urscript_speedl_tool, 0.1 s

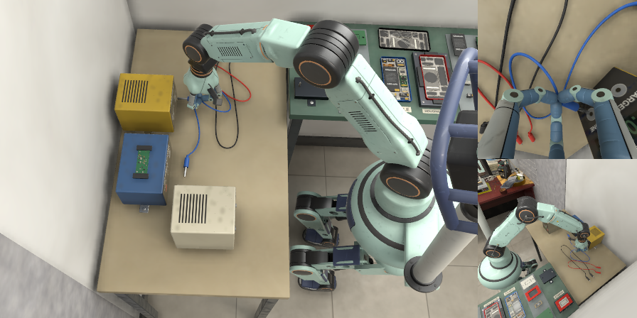R -82 1154 727, -7 100 0, -100 -7 -2, 3, tips 0 -9 131, 9 4 132, -9 3 132. Base. Camera 1995, 2 91 42, 100 -3 0

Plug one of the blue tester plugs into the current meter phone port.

speedl(in_tool([0.000, 0.021, 0.002, 0.00, 0.00, 0.00]), a=5)
rq_move(255)
set_thumb([0.000, 0.000, 0.000])
set_index([0.000, 0.000, 0.000])
set_middle([0.000, 0.000, 0.000])
set_base([0.000, 0.000, 0.00])
